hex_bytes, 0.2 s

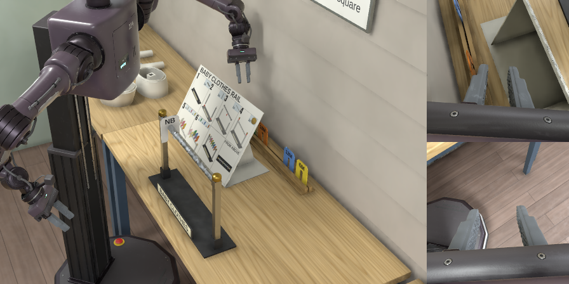R -442 1253 1407, 64 77 -3, -5 0 -100, 46. L 123 1145 2112, 9 79 -60, -99 2 -13, 24. Base. Camera 1430, 0 56 83, 100 0 0

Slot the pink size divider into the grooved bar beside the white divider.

80080080080080080094F5AE7C78298AD851721C7D800800800
